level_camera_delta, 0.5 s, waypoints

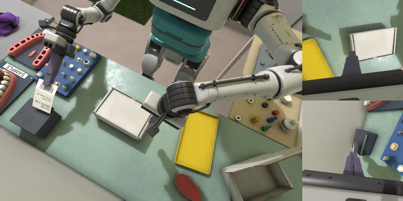R -327 566 308, -31 42 -86, 13 91 40, 0. L 59 587 181, -16 98 8, -87 -18 46, 0. Camera 1541, 8 91 40, 100 -9 0

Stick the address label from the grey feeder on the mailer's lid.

R606501476500432499502 L500500500
